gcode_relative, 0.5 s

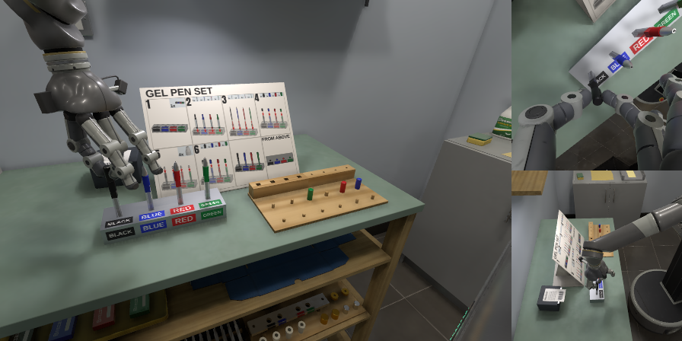R 699 143 157, -9 -6 -99, -87 -49 11, 13, tips 0 -19 175, 30 95 176, 0 17 180, -30 94 176. Camera 169 194 389, 69 -56 -46, -62 -79 3

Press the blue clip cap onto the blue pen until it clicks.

G91 G1 X-1.7 Y-5.7 Z38.9 A0.0 B0.0 C0.0 S23.5
M100 (thumb) 0.0 -2.8 1.8
M100 (index) 0.0 27.3 -18.2
M100 (middle) 0.0 4.7 -0.9
M100 (ring) 0.0 28.5 -17.8
